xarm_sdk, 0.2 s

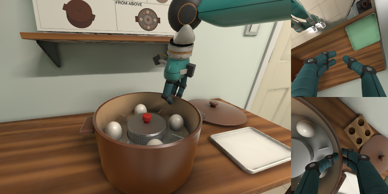R 522 -196 124, 29 -10 -95, 52 -82 25, 0, tips 0 -10 144, 12 7 147, -12 8 146. L 389 322 208, 0 -1 -100, 47 88 -1, 16, tips 0 17 146, 12 -16 147, -12 -16 146. Base. Head -14 22. Camera 198 -23 275, 90 -23 -37, -24 -97 0
right.set_servo_cartesian([521.9, -196.1, 124.4, 165.3, -10.7, 35.0])
right.set_gripper_position(3)
right.move_thumb(0.0, -10.1, 144.1)
right.move_index(11.5, 7.4, 146.9)
right.move_middle(-11.5, 7.6, 146.5)
left.set_servo_cartesian([389.2, 322.5, 207.8, -179.6, 0.4, 152.1])
left.set_gripper_position(106)
left.move_thumb(0.0, 17.0, 145.5)
left.move_index(11.5, -15.8, 146.6)
left.move_middle(-11.5, -15.8, 146.4)
base.move(0.0, 0.0, 0.0)
head.move(-14.1, 21.9)

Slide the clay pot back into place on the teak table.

right.set_servo_cartesian([521.7, -195.8, 124.4, 165.3, -10.6, 35.1])
right.set_gripper_position(31)
right.move_thumb(0.0, -12.4, 144.3)
right.move_index(11.5, 10.3, 147.0)
right.move_middle(-11.5, 10.5, 146.6)
left.set_servo_cartesian([389.3, 322.4, 207.8, -179.6, 0.4, 152.1])
left.move_thumb(0.0, 16.6, 145.8)
left.move_index(11.5, -15.9, 146.6)
left.move_middle(-11.5, -15.4, 146.4)
base.move(0.2, -0.1, 0.0)
head.move(-14.0, 21.9)
